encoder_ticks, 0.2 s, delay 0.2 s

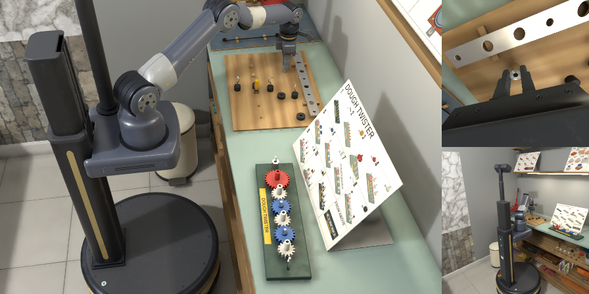R joints -32 71 34 0 75 37, 615 344 44, 0 0 -100, -10 -100 0, 21. Torso joints 503. Base. Camera 192 -1176 1162, 7 70 -71, 99 -12 -2
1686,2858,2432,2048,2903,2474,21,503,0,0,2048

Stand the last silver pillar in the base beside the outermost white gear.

1689,2828,2439,2048,2925,2472,16,503,0,0,2048
